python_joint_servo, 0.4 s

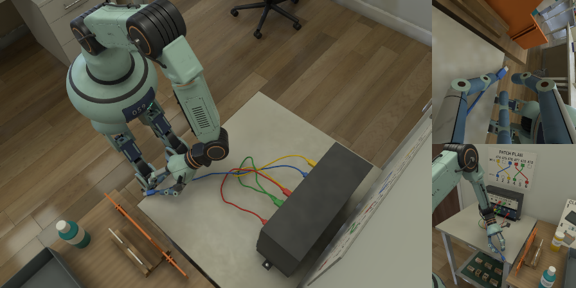R joints 2 48 104 133 -63 39, 362 -177 47, -42 -65 -64, -90 20 39, 31, tips 0 -24 147, 20 11 146, -21 12 147. Torso joints 285. Base. Camera 825 -349 1016, -38 35 -86, 74 67 -5
arm.servo_j([0.028, 0.835, 1.807, 2.315, -1.106, 0.689])
arm.gripper.move(0.031)
arm.move_thumb(0.000, -0.024, 0.147)
arm.move_index(0.020, 0.011, 0.146)
arm.move_middle(-0.021, 0.012, 0.147)
torso.move(0.285)
base.move(0.000, 0.000, 0.000)

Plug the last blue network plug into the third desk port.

arm.servo_j([0.068, 0.877, 1.836, 2.243, -1.054, 0.739])
arm.gripper.move(0.024)
arm.move_thumb(0.000, -0.019, 0.145)
arm.move_index(0.016, 0.009, 0.144)
arm.move_middle(-0.016, 0.010, 0.145)
